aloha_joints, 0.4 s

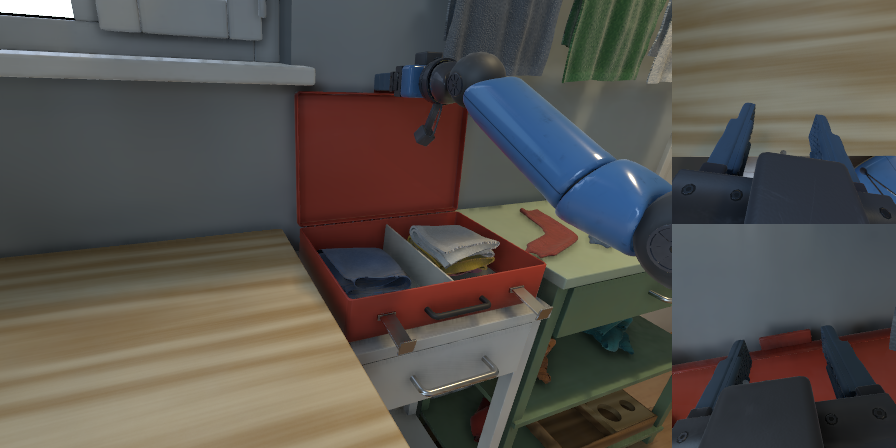R joints 25 37 78 -10 -31 8, 772 -561 1060, 86 -50 -9, -50 -87 0, 70. L joints 3 -1 133 11 -97 -44, 498 197 880, 56 -16 -81, -62 -73 -29, 55. Torso joints 577. Base. Camera 365 111 1103, 57 -71 -41, -76 -64 5
[0.059, -0.016, 2.316, 0.198, -1.699, -0.767, 0.59, 0.438, 0.652, 1.369, -0.166, -0.543, 0.147, 0.75, 0.577, 0.000, 0.000, 0.000]

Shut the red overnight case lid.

[0.059, -0.016, 2.316, 0.198, -1.699, -0.767, 0.59, 0.442, 0.726, 1.250, -0.160, -0.531, 0.149, 0.69, 0.577, 0.000, 0.000, 0.000]
